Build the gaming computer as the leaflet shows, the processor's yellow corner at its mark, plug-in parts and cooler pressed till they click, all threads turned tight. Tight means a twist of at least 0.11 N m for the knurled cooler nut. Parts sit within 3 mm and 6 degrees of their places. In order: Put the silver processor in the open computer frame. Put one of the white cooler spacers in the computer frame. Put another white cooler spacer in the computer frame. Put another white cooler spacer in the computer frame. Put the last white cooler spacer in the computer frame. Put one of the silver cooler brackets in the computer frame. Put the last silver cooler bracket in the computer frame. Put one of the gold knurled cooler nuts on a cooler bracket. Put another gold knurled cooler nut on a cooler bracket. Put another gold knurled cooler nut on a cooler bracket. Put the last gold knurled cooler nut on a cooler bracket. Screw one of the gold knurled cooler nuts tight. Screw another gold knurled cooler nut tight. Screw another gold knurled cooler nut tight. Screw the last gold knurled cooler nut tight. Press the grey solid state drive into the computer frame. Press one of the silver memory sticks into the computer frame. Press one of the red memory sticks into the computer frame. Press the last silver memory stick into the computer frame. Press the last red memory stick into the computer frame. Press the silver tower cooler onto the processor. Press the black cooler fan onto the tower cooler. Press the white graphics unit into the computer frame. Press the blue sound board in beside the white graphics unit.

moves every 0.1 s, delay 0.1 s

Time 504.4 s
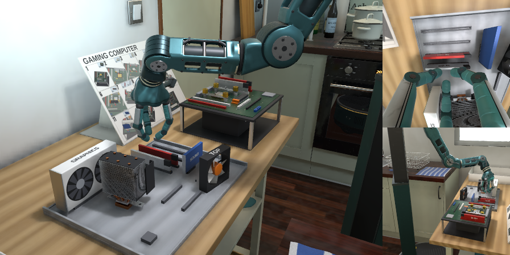C524 R470595453498600502545503411021t500481652i516509653m484509652e545533438

hold
hold
hold
hold
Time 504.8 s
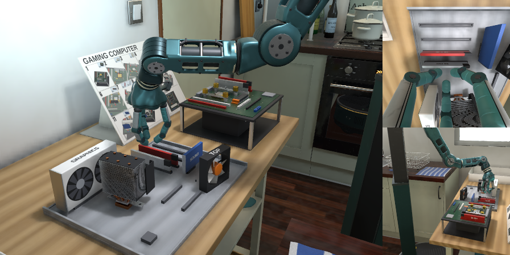C524 R470596452500600500548500412021t500481652i516509653m484509652e544532438

R500500501
R500500501
hold
hold
R500510500
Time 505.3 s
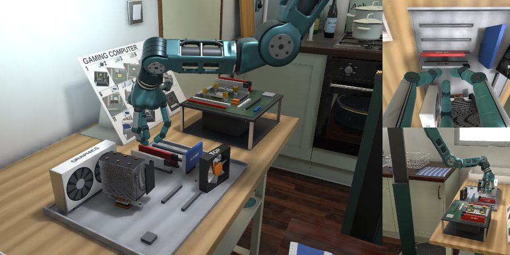C524 R470596452499600500548500412021t500481652i516509653m484509652e544532438

R499521500
R500526500
R499524500
R500519500500500500500
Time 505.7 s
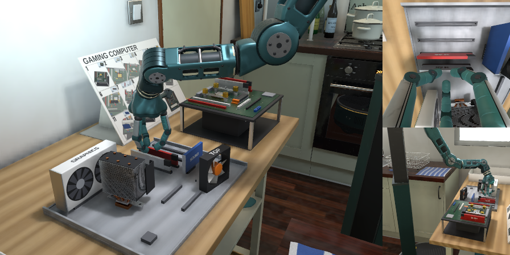C524 R469603452500600500548500412021t500481652i516509653m484509652e543531438

R500512500
R500506500
hold
hold
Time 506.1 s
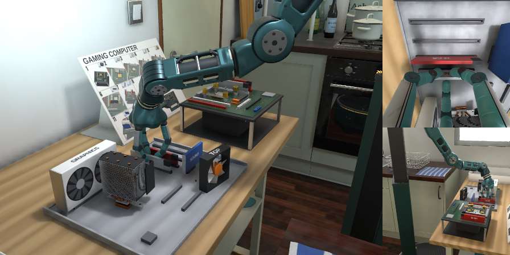C524 R469609452500600500548500412021t500481652i516509653m484509652e540530438

hold
hold
Rt500504500i495497500m504498500
hold
Rt500504500m504498500
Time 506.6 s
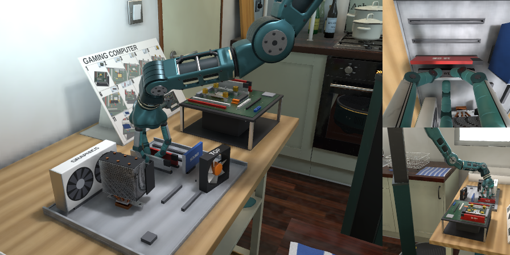C524 R469609452500600500548500412019t500482652i516509653m485509652e540530438

Rt500504500i495497499m504498500
Rt500504500i495497499m500500499
Rt500505500i495497499m500500499
Rt500505500i495497499
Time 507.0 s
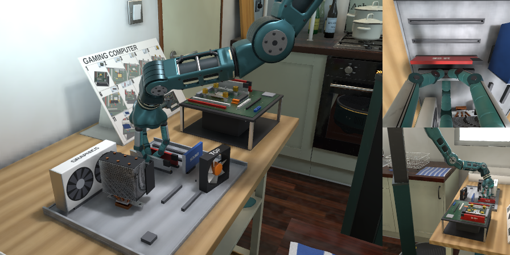C524 R469609452500600500548500412010t500487653i511506653m487508653e541530438

Rt500505500i495497500m501500500
Rt500505500i495497500
Rt500506497i492495495m509495496
Rt500518488i477487481m524486484
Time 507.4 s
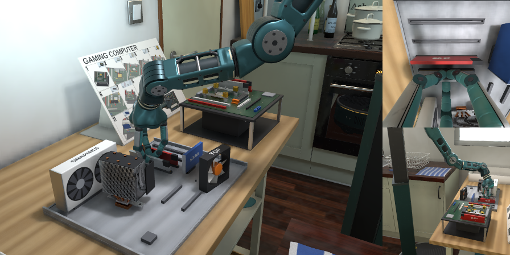C524 R469609452500600500548500412006t500492653i507504654m485509653e541530438

R500500500t500528478i466480465m536479469
Rt500529477i464479462m538478465
Rt500529478
Rm537479467
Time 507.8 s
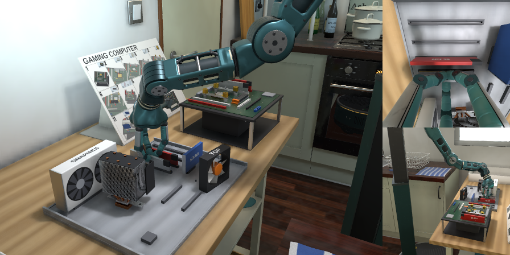C524 R470609452500600500548500412001t500495651i506503652m487507651e541530438

R499499500
hold
R500500501
hold
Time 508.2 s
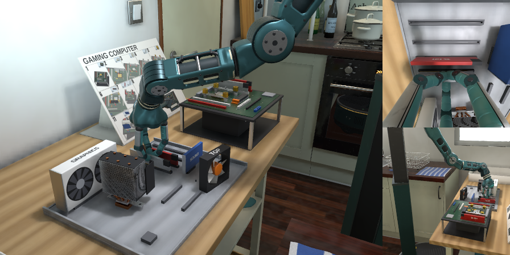C524 R470609452500600500548500412001t500495651i506503652m487507651e541530438

hold
hold
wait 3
R501486501
R503471504
